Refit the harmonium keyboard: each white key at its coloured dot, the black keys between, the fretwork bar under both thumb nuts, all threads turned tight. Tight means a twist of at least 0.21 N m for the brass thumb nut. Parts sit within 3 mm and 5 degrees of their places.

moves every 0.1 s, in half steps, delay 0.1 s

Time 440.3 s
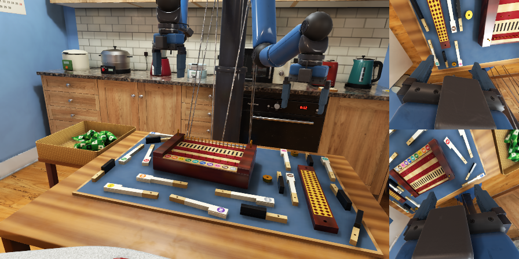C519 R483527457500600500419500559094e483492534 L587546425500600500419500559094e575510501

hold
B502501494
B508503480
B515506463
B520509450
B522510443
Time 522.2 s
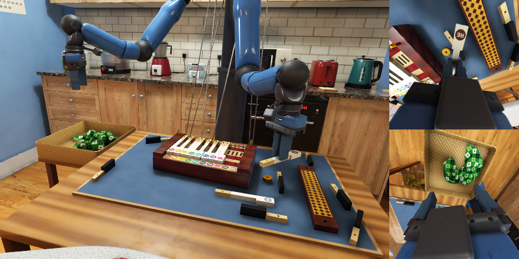C519 R388547496500600500485500599094e442511550 L566576404501600500543500410012e556530483

L460500529500596500500
L460500529502596500500
L458500531502596500500
L458500531500596502500
L460500531500596502500
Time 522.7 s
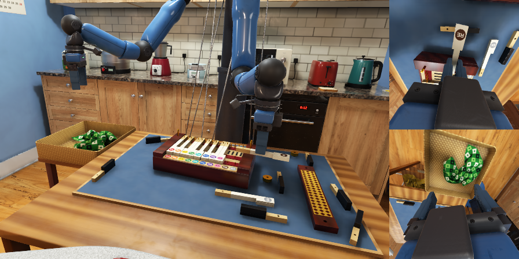C519 R388547496500600500485500599094e442511550 L555576413501600500454500411012e553532492

L460500531502596500500
L458500529500596500500
L458500529500596500500
L460500529500594500500
L466500525500580500500
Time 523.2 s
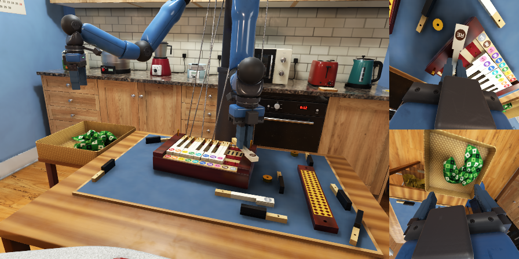C519 R388547496500600500485500599094e442511550 L543576422500600500401500485012e551533500

L474502520502562500500
L484502512502538500500
L494502504500516502500
hold
L500500500500500500500
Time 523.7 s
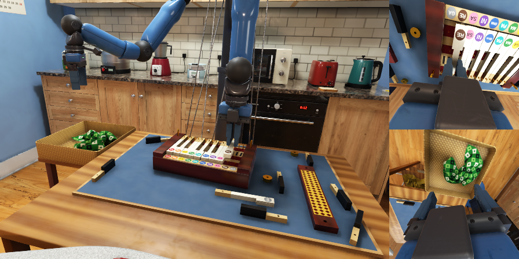C519 R388547496500600500485500599094e442511550 L537576426500600500406500534012e551534503

hold
L500498500500500500500
hold
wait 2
L502502500
L502504500
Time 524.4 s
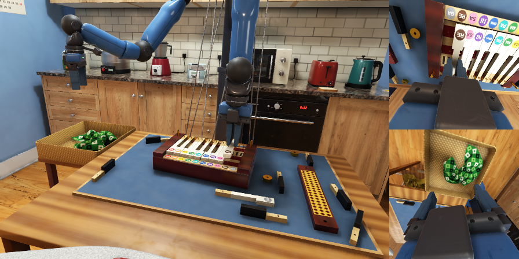C519 R388547496500600500485500599094e442511550 L537576426500600500406500534012e551534503

L502506500500498500500
L500508500
L500508500
L500508500
L500510500
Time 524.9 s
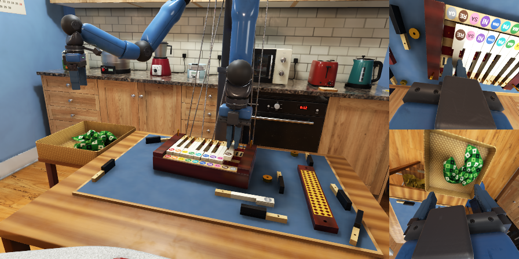C519 R388547496500600500485500599094e442511550 L537578426500600500406500533012e551534504

L500510500
L500510502
L500510502
L500510500
L500508500
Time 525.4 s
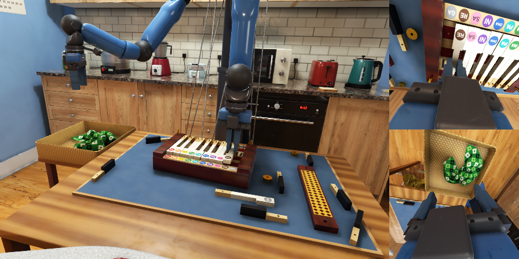C519 R388547496500600500485500599094e442511550 L537581426500600500406500533012e551534504

L500506500
hold
L502500500500500500510
L502500500500500500505
hold
hold
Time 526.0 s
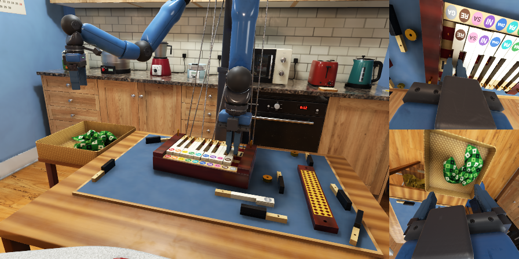C519 R388547496500600500485500599094e442511550 L537583426500600500406500533012e551534504

hold
hold
hold
hold
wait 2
L500490500
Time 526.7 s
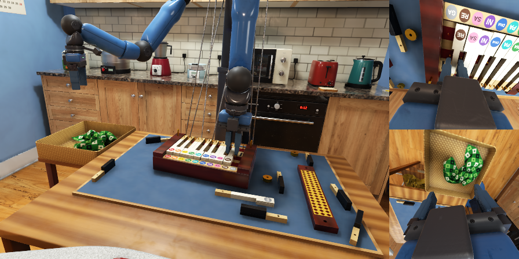C519 R388547496500600500485500599094e442511550 L537583426500600500406500533017e551534504

L500482498500496500500
L502484486500482500500
L504490468500464500505
L507494446500440500500
L507498428500418500500
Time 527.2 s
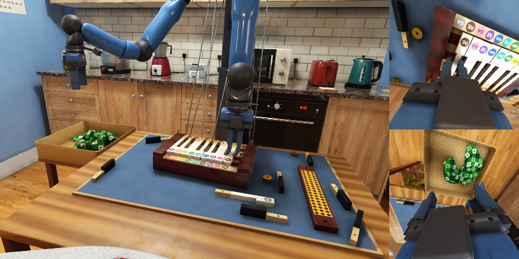C519 R388547497500600500485500599094e442511550 L538580421500600500401500513017e551533500

L509500420500408500500
L511500418500406500500
L509498416500404500500
L509498418500404500500
L509500424498410500500
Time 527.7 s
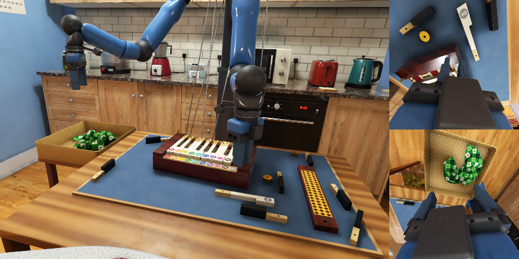C519 R388547496500600500485500599094e442511550 L540580398500600501428500431022e549529479

L509506434498420500500
L507524454498444500500
L504540474498470500500
L502542490500486500500
L500534498
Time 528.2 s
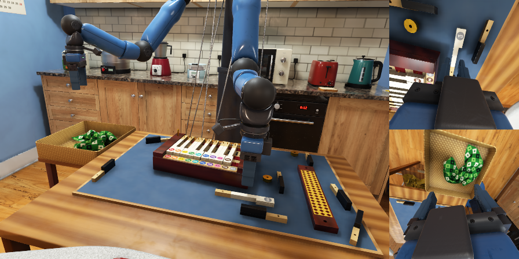C519 R388547496500600500485500599094e442511550 L541586385500600500474500403022e548523465

L500520502
L500506502
hold
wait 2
L500506500
L500514500
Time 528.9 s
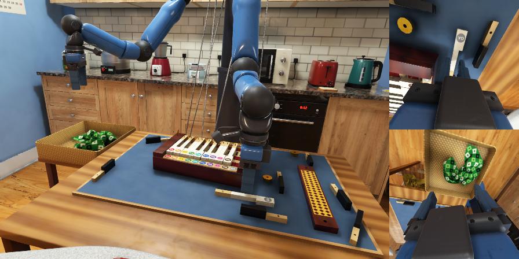C519 R388547496500600500485500599094e442511550 L541590385500600500475500403022e548522464

L500518500
L500520500500502500500
L500516500
L500512500
L500508500
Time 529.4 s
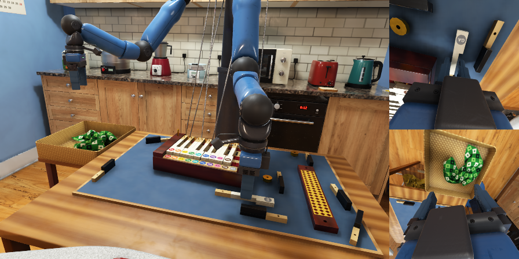C519 R388547496500600500485500599094e442511550 L541595385500600500474500403022e548522463

L500502500498500500485
L500500500
hold
hold
hold
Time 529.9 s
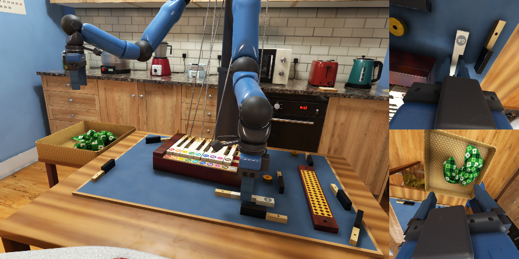C519 R388547496500600500485500599094e442511550 L541596385500600499474499403014e548522463

hold
L500494500
L500470500
L500442502
L502418510502510500500
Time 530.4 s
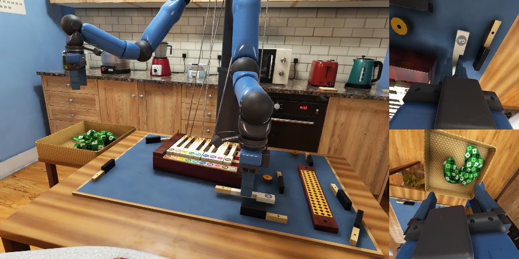C519 R388547496500600500485500599094e442511550 L541591384500600499474499403013e548522464

L502410518502522500500
L501438534500544500500
L501472552500566498500
L501492564502582498500
L501498570502588500500
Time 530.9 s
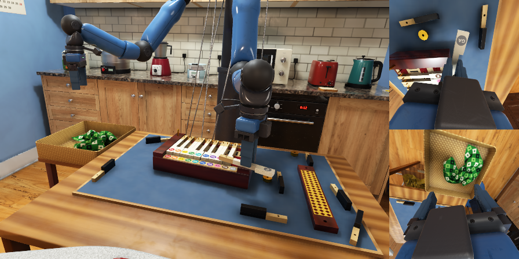C519 R388547496500600500485500599094e442511550 L542576394500600499438499422013e549526472

L501500572502590500500
L501500570500592500500
L501500570500592500500
L501502568502588500500
L499502556502574500500
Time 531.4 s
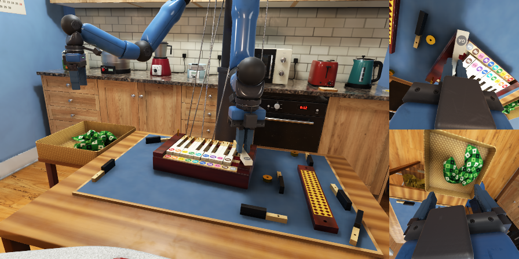C519 R388547496500600500485500599094e442511550 L542576414500600499400500498013e550532490

L499502542500556500500
L502502524500532500500
L502502510500514500500
L500502502
hold
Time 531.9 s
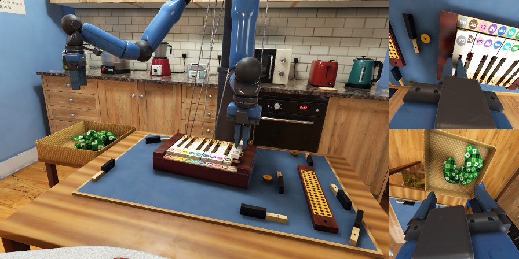C519 R388547496500600500485500599094e442511550 L542576422500600500406500534013e551533500

hold
hold
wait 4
L502502502
L502506502500498500500
L500508500
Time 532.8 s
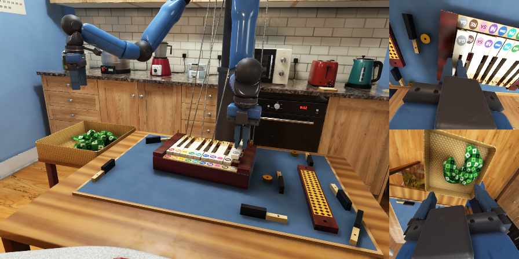C519 R388547496500600500485500599094e442511550 L542577422500600500406500534013e551533500

L500510500
L500510500
L500510502
L500510500
L500510500
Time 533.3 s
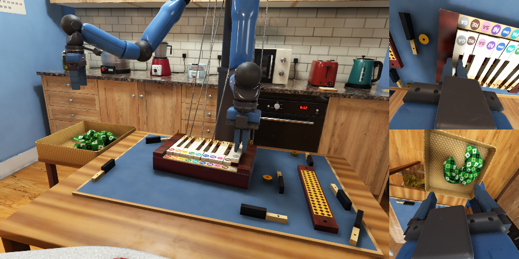C519 R388547496500600500485500599094e442511550 L542580422500600500406500533013e551533500

L500508500
L500506502
hold
L500500500500500500510
L500500500500500500505
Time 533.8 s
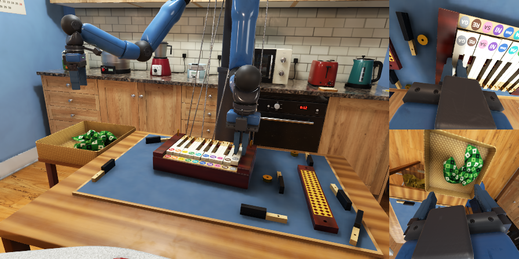C519 R388547496500600500485500599094e442511550 L542581422500600500406500533013e551533501

hold
hold
hold
hold
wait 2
L506494498
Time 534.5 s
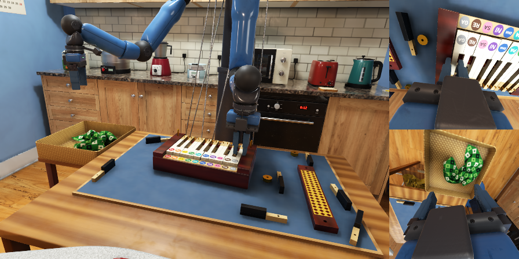C519 R388547496500600500485500599094e442511550 L542581422500600500406500533018e551533501

L514490492500500500503
L536490481500498500500
L561494467500494500500
L585498455500492500500
L601498446500492500500
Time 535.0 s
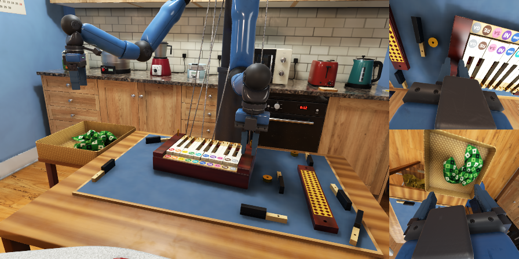C519 R388547497500600500485500599094e442511550 L550580417500600500405500531021e552533497

L607498442500492500500
L607500442500492498500
L607500444500490498500
L609498442500490498500
L607502442500492498500
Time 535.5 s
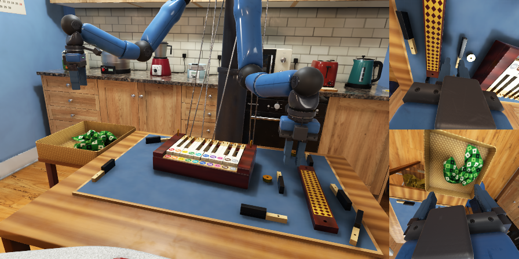C519 R388547496500600500485500599094e442511550 L579580401499600500403499523021e560528478

L603508444500492500500
L589522453498492500500
L567536465498494498500
L536538481
L514530490
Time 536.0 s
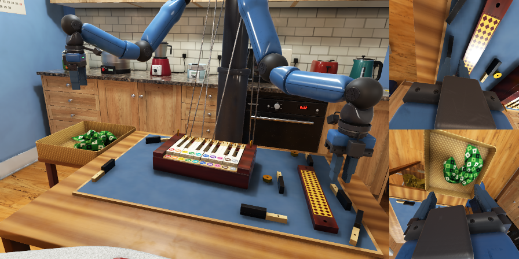C519 R388547496500600500485500599094e442511550 L605585387499600500401499516021e573517460

L502516496
L498504500
hold
hold
hold
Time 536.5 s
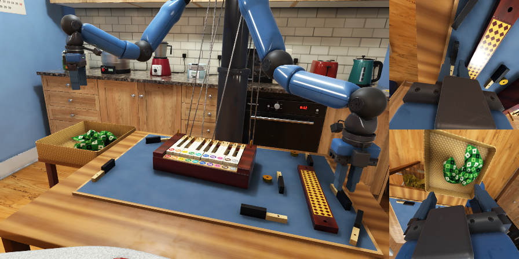C519 R388547496500600500485500599094e442511550 L606589386500600500401500516021e574515458

L500506500
L500512500
L498514500
L498516500
L500514500
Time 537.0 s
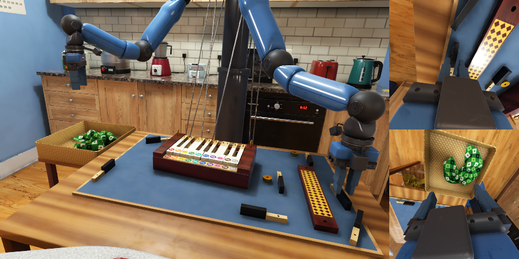C519 R388547496500600500485500599094e442511550 L606592386500600500401500516021e575515457

L502512500
hold
L500502502500500500485
hold
L500500500
hold
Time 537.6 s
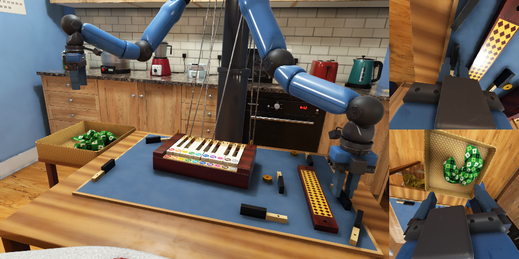C519 R388547496500600500485500599094e442511550 L606594386500600500401500516021e575514457

hold
hold
L500494500
L500470500
L498442502
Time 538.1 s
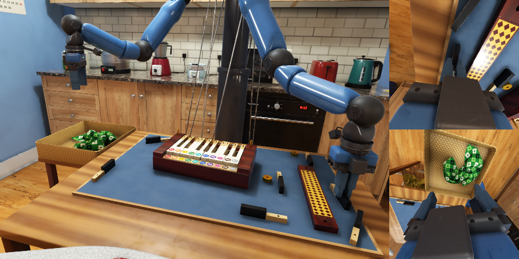C519 R388547496500600500485500599094e442511550 L606594386500600500401500516011e575514457

L490414508
L478398516500502500500
L450414531502504500500
L419446549502506502500
L399476560502508502500
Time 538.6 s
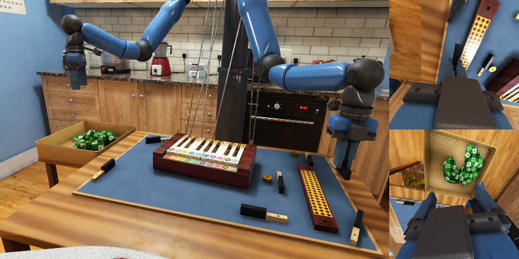C519 R388547496500600500485500599094e442511550 L600572390500600499401501517011e570520464

L391494566502510500500
L387500568500510500500
L387500570500510502500
L387502570502510502500
L387502570502510502500
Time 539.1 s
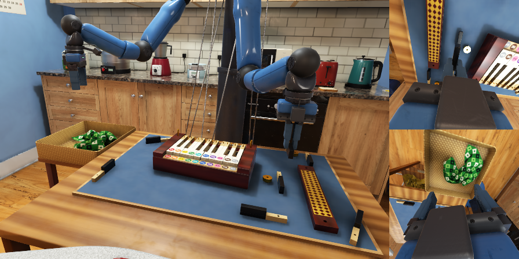C519 R388547496500600500485500599094e442511550 L571568408500600499403501526011e557530484

L391504566502508502500
L399506562502508500500
L421514549500506500500
L450524531500504502500
L476526516
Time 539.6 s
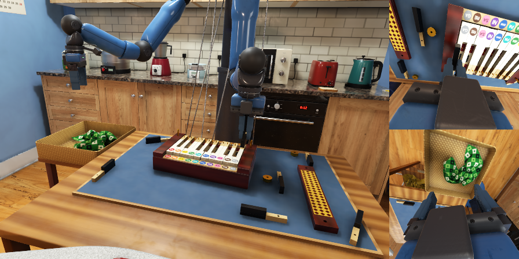C519 R388547496500600500485500599094e442511550 L544570425501600500406501533011e552533502

L492522504
L498512500
hold
hold
hold
